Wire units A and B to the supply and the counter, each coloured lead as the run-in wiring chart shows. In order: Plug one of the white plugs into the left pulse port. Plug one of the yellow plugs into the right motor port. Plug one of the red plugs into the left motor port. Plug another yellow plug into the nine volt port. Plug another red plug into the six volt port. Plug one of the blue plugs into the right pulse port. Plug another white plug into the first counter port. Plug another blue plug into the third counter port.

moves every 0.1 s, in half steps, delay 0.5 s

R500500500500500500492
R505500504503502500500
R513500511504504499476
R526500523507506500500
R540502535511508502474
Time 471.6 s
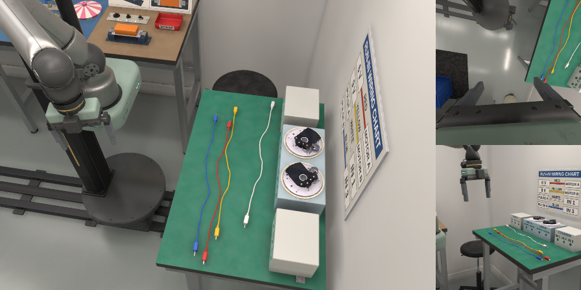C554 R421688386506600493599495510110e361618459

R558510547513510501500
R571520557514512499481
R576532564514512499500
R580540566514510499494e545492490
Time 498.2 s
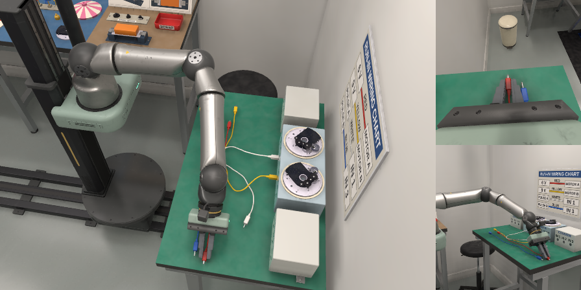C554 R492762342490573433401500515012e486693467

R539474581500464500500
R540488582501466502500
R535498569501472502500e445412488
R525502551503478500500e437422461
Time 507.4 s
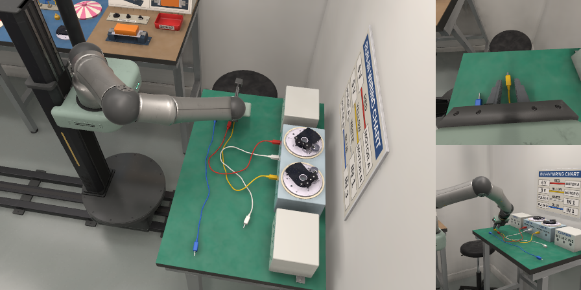C554 R518759484508573568599500489027e441676408

R500500500
hold
hold
hold
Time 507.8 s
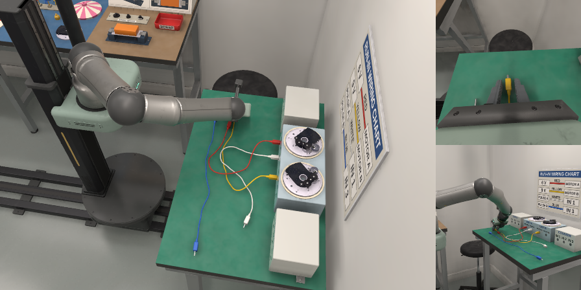C554 R518762487508573568599500489027e443677409

hold
R502484499
R504470499500504500500
R508460497500516500500
R515460494500528500500
R520468490500534500500
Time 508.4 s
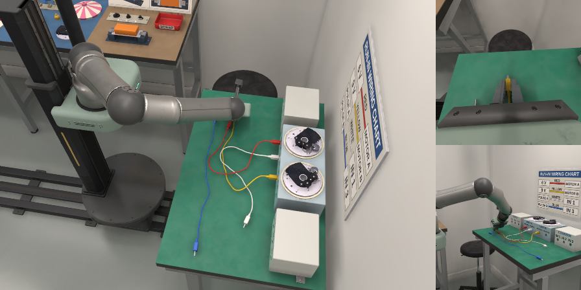C554 R519762487509573568599500488012e443677409

R528478487501536502500
R531490485500538500500
R531498485500538500500
R531498485500538500500
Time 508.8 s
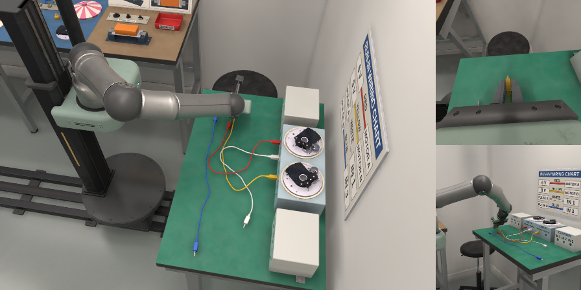C554 R520757486512573567598500482012e441672409

R533500481500538500500
R532500482500536500500
R532500482499536498500
R532500482499538498500
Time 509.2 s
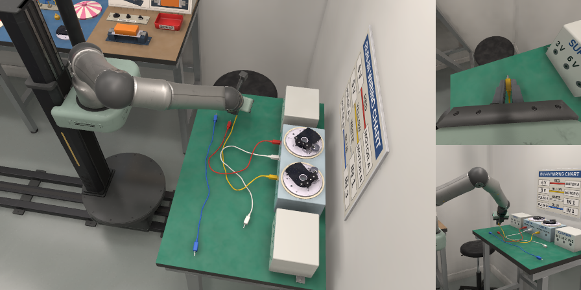C554 R525752484530573561590500456012e438663412

R530500483500538500500
R529500482500538500500
R530500481500538500500
R530500481498536501500
